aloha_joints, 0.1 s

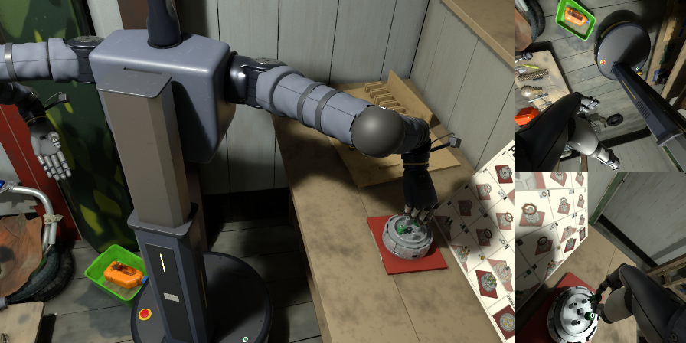R joints 72 132 -107 115 -115 87 -33, 22 -636 929, 0 0 -100, -92 -39 0, 5, tips 16 32 124, 16 60 125, 7 45 63, -10 43 56, -22 41 51. L joints 75 122 -126 118 105 -81 37, 11 377 912, -63 -77 -9, -1 -11 99, 96, tips 15 12 123, 21 -106 124, 4 -106 125, -13 -107 122, -28 -104 102. Torso joints 732. Base. Camera -802 -437 1798, 70 19 -69, 25 -97 -1
[1.315, 2.135, -2.202, 2.064, 1.841, -1.421, 0.647, 1.00, 0.015, 0.012, 0.123, 0.021, -0.106, 0.124, 0.004, -0.106, 0.125, -0.013, -0.107, 0.122, -0.028, -0.104, 0.102, 1.251, 2.306, -1.865, 2.016, -2.002, 1.525, -0.582, 0.05, 0.016, 0.032, 0.124, 0.016, 0.060, 0.125, 0.007, 0.045, 0.063, -0.010, 0.043, 0.056, -0.022, 0.041, 0.051, 0.732, 0.000, 0.000, 0.000]

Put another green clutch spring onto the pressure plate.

[1.315, 2.136, -2.202, 2.063, 1.841, -1.421, 0.645, 1.00, 0.015, 0.012, 0.123, 0.021, -0.106, 0.124, 0.004, -0.106, 0.125, -0.013, -0.107, 0.122, -0.028, -0.104, 0.102, 1.255, 2.299, -1.899, 1.996, -2.008, 1.496, -0.570, 0.00, 0.017, 0.042, 0.121, 0.018, 0.050, 0.122, 0.007, 0.045, 0.063, -0.011, 0.043, 0.056, -0.021, 0.041, 0.051, 0.732, 0.000, 0.000, 0.000]
